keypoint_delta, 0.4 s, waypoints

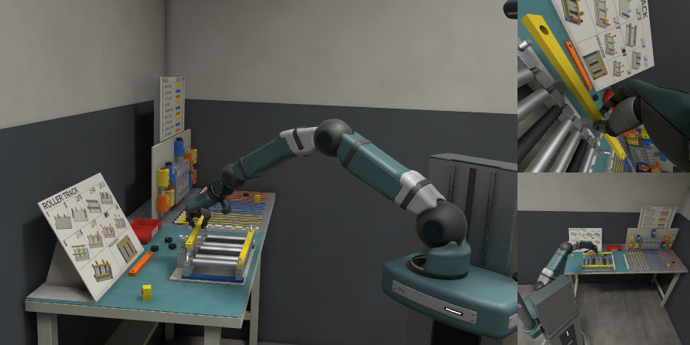R -174 503 1658, 1 88 47, -99 -5 11, 4, tips 13 34 125, 16 61 126, 7 45 63. Base. Camera 628, 1 19 98, 100 -4 0

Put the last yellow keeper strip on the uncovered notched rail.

R501508501493501497503501497t502517495i502485494m500499501 B500500500
